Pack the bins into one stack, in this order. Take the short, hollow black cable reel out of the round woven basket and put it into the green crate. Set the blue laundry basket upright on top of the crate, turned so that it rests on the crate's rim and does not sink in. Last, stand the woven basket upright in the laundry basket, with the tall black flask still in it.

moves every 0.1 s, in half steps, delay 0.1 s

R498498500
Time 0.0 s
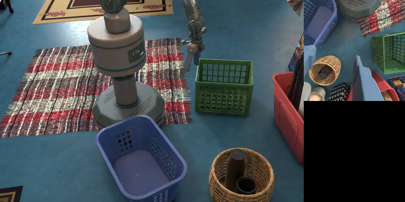C541 R543765632500600500562500578090e503616651

R498502500
R498512500e502518498
R498520500e500526500
R498518502e500524500
hold
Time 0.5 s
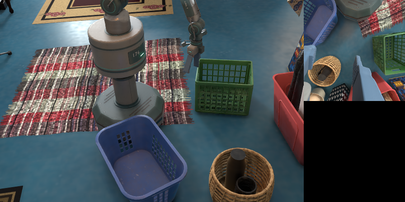C541 R543769633500600500562500578090e503620651

hold
hold
hold
R488508484504506498500
R474518469508512499497
R452532446512520497500
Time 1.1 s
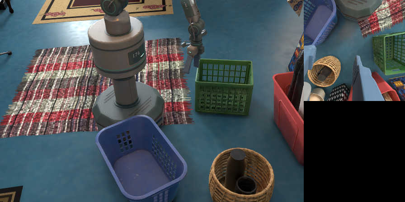C541 R542770631501600501564499576090e503621648

R439542434517526496494
R427550421517532494500
R424552416517536492497
R418550415513538490500
R413550417511538489500
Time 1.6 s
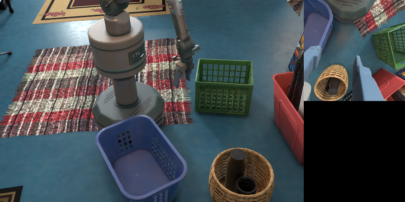C541 R525783612508599515581485556081e493631623

R411550419507538489500
R409548422503538488495
R404548426501536490500
R400546431499536492500
R397546435497536494500
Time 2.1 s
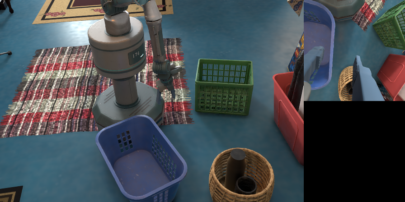C541 R501796592523596516593474526076e473643601

R392546441495536495495
R387546448494536497500
R384544456494534499500
R382542463494534501500
R379544471494534501496
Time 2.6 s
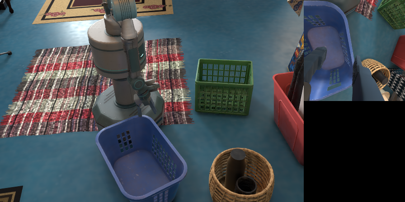C541 R470809577530595503595470494071e448653589

R375544481496534503500
R374544489495532505500
R375542499497532508500
R374542509497532508495
R375542519499530510500
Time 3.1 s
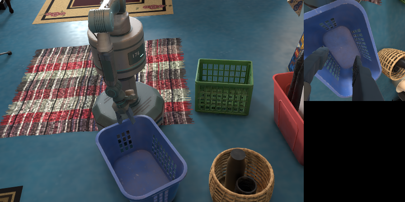C541 R441820574527596493591472470063e421664585

R376544529501530510500
R378542540501530510500
R383540548503530510497
R397536552505528511500
R413532550505524511500
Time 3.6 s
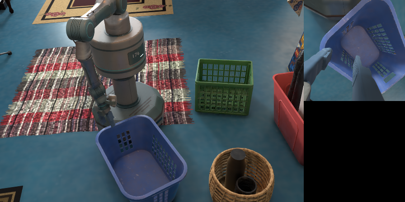C541 R409831584518598489582479446059e395674590

R437522541503518508500
R458514529503512504500
R480506516
R491500505
R500496500500500502500
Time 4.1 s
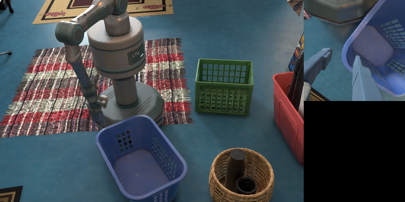C541 R397836592513599490575484436059e386678593

hold
hold
R498520500
R498544500
R500566500500502500500
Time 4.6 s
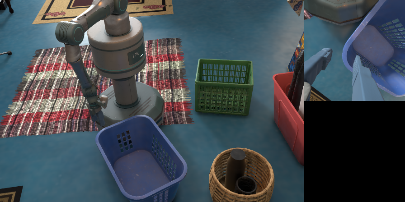C541 R397839592512599490576484436059e387682593

R502570498
R504564497
R504552497500500500497
R504542497
R504540498498500502495
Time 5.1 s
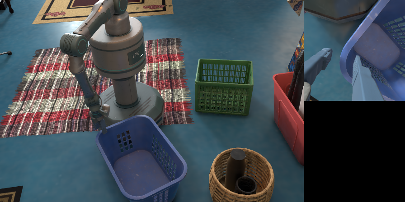C541 R398855591512599490575484436057e388698593

R502544500
R500548502500500500494
R498554500
R498556500500500500496
R500552504
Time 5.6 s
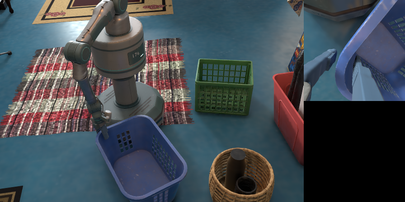C541 R398868590512599490575485436045e390711596

R498542502
R498524500
hold
R500500502498500500460
R500498504500500500460
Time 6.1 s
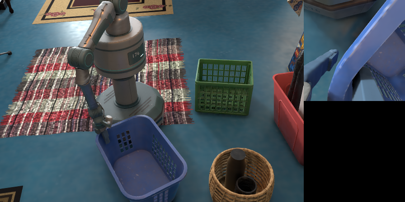C541 R398876590512599490575484436040e390717597

R500498504500500500470
hold
hold
hold
hold
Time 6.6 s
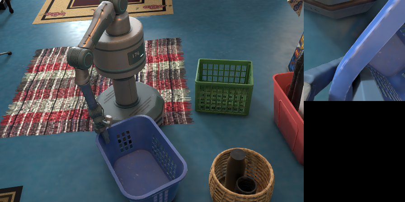C541 R398876591513599489575483436003e390717598

hold
R502490480500492500500
R505482460498482498500
R507478442496472498500
R510480437497466496500
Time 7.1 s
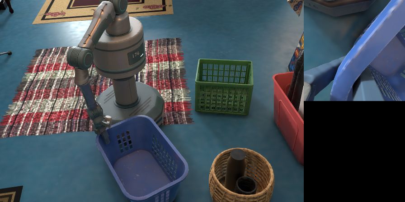C541 R398874584514598490580482443003e392715596

R510480435497464496500
R509478439498462496500
R510476437498460498500
R512470435500458502500
R512456431501456506500
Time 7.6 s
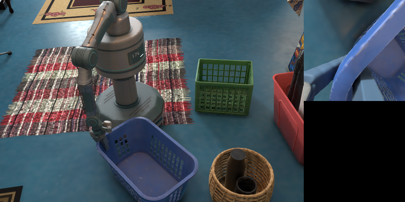C541 R400870569514599494592485465004e399713593

R516428431504452515500
R520404434506450521500
R526384437505450525500
R531378443505450527500
R534372450503452529500
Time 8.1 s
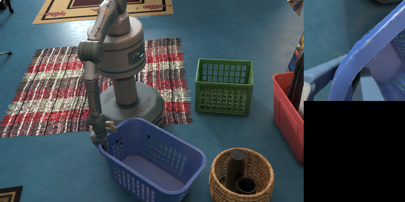C541 R406847550496600497600504503007e415693585

R539370458501452528500
R543372465498456530500
R550370472496458530500
R557370481495462528500
R564370488493462527500
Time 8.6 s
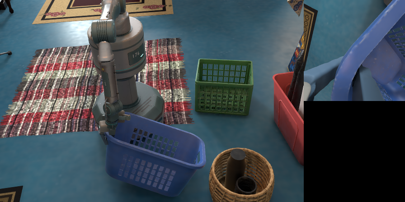C541 R417818539471595487589531534003e437666585

R571376493489466523500
R577378497486470516500
R580382506488470517500
R583386512488470519500
R589390515484470518500
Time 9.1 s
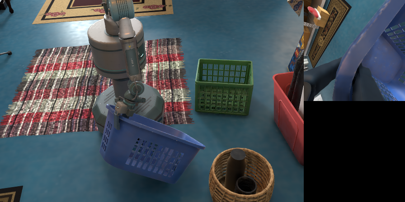C541 R436788537454580462562559551003e459644595

R595394516479472520500
R600400520478472519500
R603408529480472518500
R607410535480470516500
R609412535476472513500
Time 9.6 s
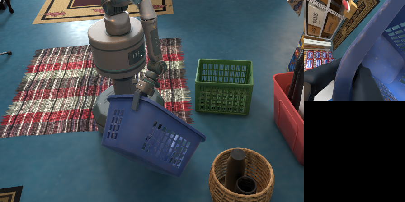C541 R461763542452557433533582547002e480634611

R610412538474472513500
R606408537474474511500
R600400538474476511500
R598396536474476511500
R598396536471476509500
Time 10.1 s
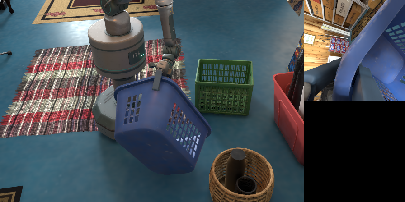C541 R488740551465533412512594531002e493626628

R602398537469476508500
R606402539467476506500
R610406540463474506500
R614412538461472503500
R617414534459472503500
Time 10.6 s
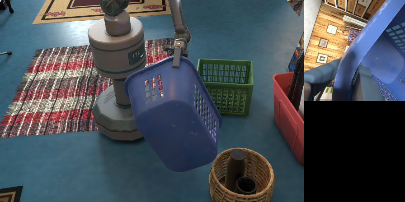C541 R516716561485507401501600507002e501622643

R619416533460474501500
R623424531460472501500
R630432526458468499500
R635442520458466495500
R638450511457466491500
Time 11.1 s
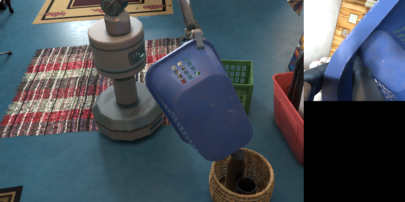C541 R548699568511478403502597478005e508627648

R635470496463464491500
R619484478471462492500
R593492463477466491500
R561498459485476494500
R532496468488486497500
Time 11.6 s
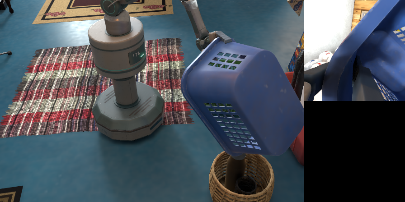C541 R579695565538456419520590460005e512642640

R508494481
hold
R496490498
hold
R500490500487498490500
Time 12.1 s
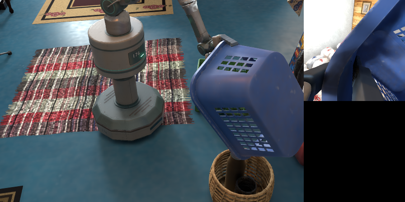C541 R581695562541457420519590461005e512642639

R498492500485500490500
R492502497483502490500
R486518496487504492500
R478540495489504495500
R474554497492506497500
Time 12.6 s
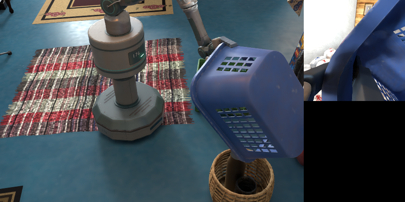C541 R580699561539452422522588457005e514649636

R472564497491508495500
R476570497491508495500
R484568498
R492560499
R496552502
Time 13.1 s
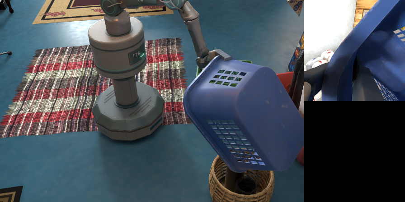C541 R575718560535452420519588456005e517664634

R498548502
R494538513
R489522527492500497500
R483504538
R481496542492500497500
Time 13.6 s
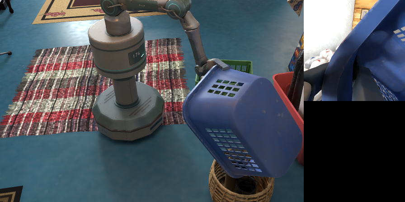C541 R573729564535452419519588456005e519672635

R483494544494500497500
R483494544496500500500
R483492542500500500500
R483494538504500500500
R486494529506500503500
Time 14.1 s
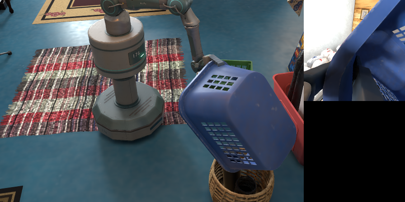C541 R569730574536455418519589459004e521667641

R492496519508500503500
R493496511508500503500
R493494509508502503500
R493494511508502503500
R492498513511500505500
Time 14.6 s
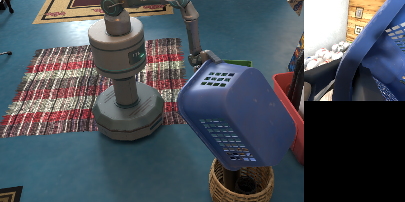C541 R568730578537462415516593466002e522662644

R489500527515500508500
R481502538517500508500
R478504550
R475502555
R475498557
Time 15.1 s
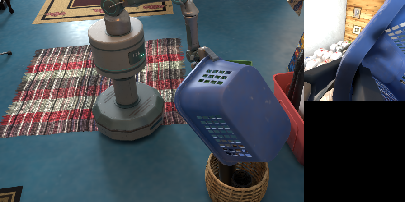C541 R564730587538467413515594471002e523658651

R475498559
R475500557
R475500555
R480498546
R486498535
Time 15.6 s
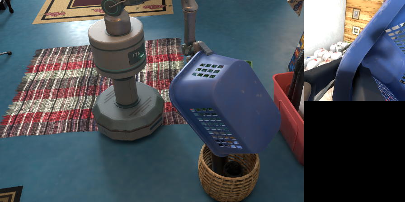C541 R558730601537467413514595471002e526657661

R490498519
hold
hold
R498498500
hold
R503490488
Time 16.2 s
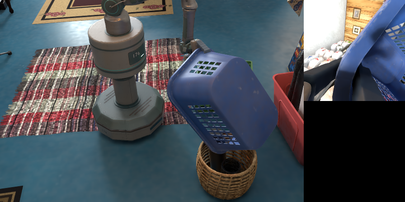C541 R557730605537467413514594470002e527657663

R510480471
R513470457
R514462453
R516458454
R518456452
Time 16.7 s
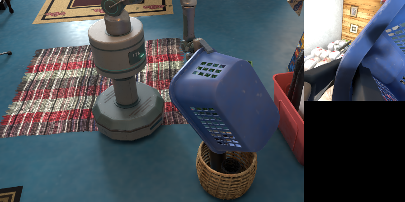C541 R561725595539473412512596476002e522648657

R518456450
R516456450
R516456450
R518456450
R521456446
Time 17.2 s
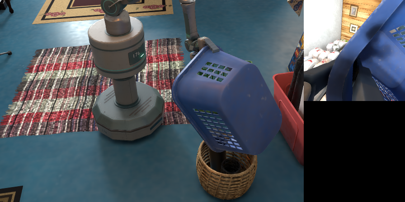C541 R566717583539473412511596476004e517643650

R521454442493500495500
R522452438491500495500
R522448434489500495500
R519428444
R515416460487502492500
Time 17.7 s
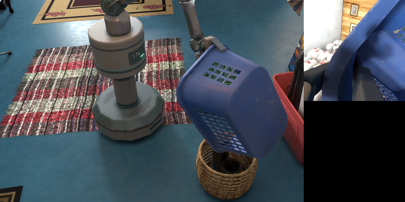C541 R572707568539471412512596474005e512638643

R507400479
R503392492
R500406498
R500430500
R498460500
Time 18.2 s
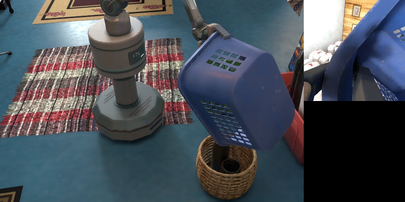C541 R573686565538472412512596474005e504624646

hold
R498490500
hold
hold
hold
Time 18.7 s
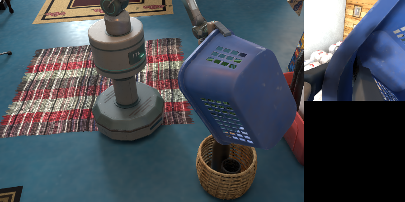C541 R573685565538471412512596474005e503623646

R498488502
R498486502
R496486502
hold
R498490500
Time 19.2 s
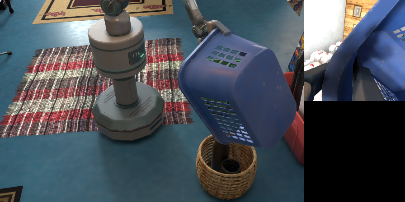C541 R572684565538471412512596474005e503622647

hold
hold
R489488491495500495500
R477484477500502498500
R455480454508506503500
R437478434513512506500
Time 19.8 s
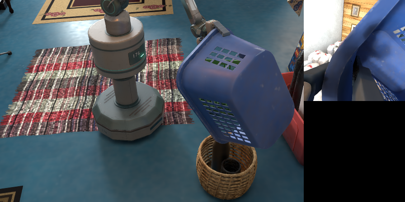C541 R569683561538478410509598480005e498617646

R424482416519516506500
R417488405522520505500
R413496401526524505500
R411504401529524508500
R413514403533522508500
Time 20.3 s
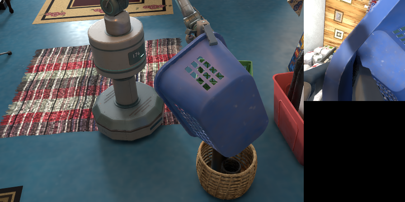C541 R548683537521508403498600507005e484608642

R411526405535520506500
R414540409535518506500
R418554415533514508500
R421572424535508510500
R420572428533504510500
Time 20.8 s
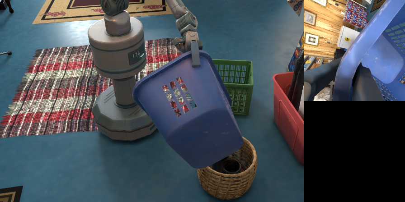C541 R526696514506542410492591542002e475609631

R420574430529500510500
R422574432529496512500
R425578439527492513500
R432580447522488515500
R437588456518484514500
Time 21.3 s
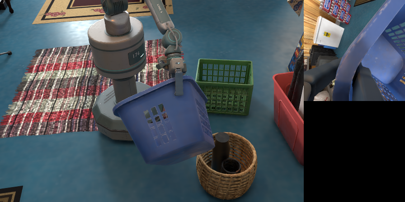C541 R507717497506567426480574564002e467619615

R440596461520480517500
R441608469524478517500
R446612477520474519500
R456612481514472516500
R458616483512470516500
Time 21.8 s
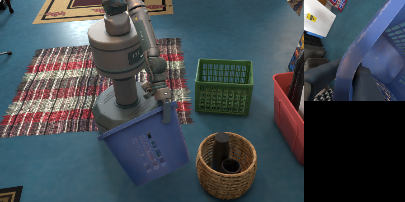C541 R493745486514576437457562566002e460637599

R459622491516470518500
R465622494514468516500
R470620494512466514500
R466620500509464511500
R464614518510464513500
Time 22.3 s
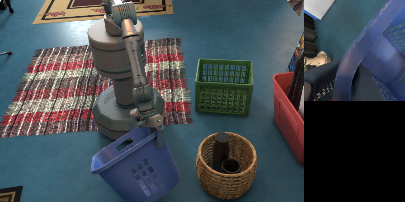C541 R484779482523582447435553554002e453663587

R464602544512464520500
R471590569515464528500
R484578585516466532500
R491558573515474528500
R496526546510486519500
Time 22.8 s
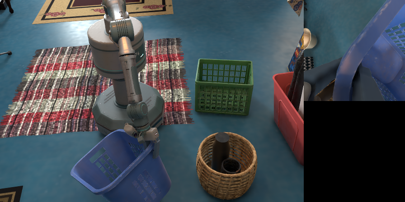C541 R478803495522590462414536536002e451676585

hold
hold
R501492508
R503508523508494515500
R506538549513484528500
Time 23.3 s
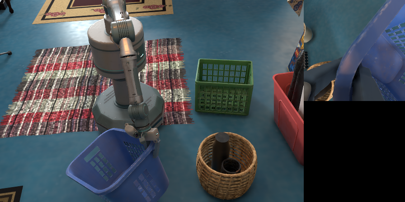C541 R478805497520591464412533534003e452677585

R509564572514478534500
R511570576512478532500
R508566569511480527500
R505562561509480525500
R507562557505482525500
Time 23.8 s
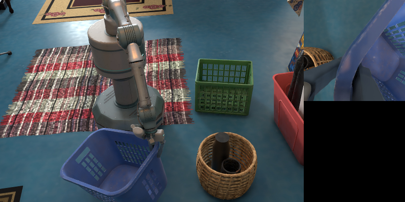C541 R480824513509596473403514518005e459686587

R508558553505484525500
R508554551505486523500
R506550547505486523500
R507550545504488521500
R507548541504490519500
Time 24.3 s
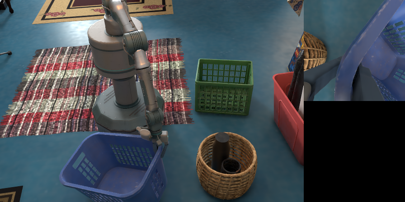C541 R483839525501597475400503506006e465696589

R503546539502490516500
R502546536502492516500
R504542537500492514500
R504540535500492514500
R502538532500494514500
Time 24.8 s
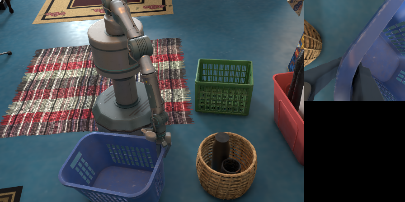C541 R484852534496597476400495497004e469706593

R502538531500494514500
R503534529499494512500
R503532529499494512500
R503530527499494512500
R503528527499496512500
